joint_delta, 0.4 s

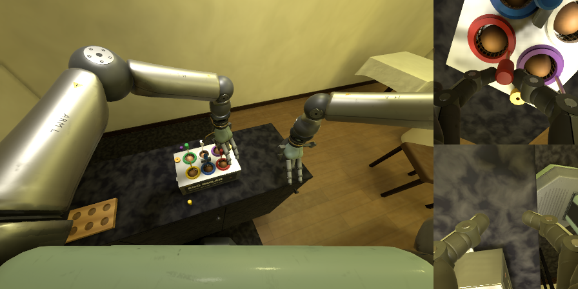R joints 108 51 -126 111 -66 2 -45, 481 -304 1038, 0 -2 -100, -98 -20 0, 34, tips 0 -27 145, 23 101 130, 0 25 147, -23 101 131. L joints 103 3 -116 81 -65 23 29, 529 -24 1067, -11 -5 -99, 76 64 -11, 11, tips 0 14 143, 23 -78 145, 0 -15 146, -23 -78 145. Torso joints 889. Base. Head 0 52. Camera 132 -2 1613, 62 0 -79, 0 -100 0

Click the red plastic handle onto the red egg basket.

R500500500499500500499501t500500500i500502499r500502498 L499499500500500500500503t500502500i500500500m500499500r500500500 B500500500 E500500
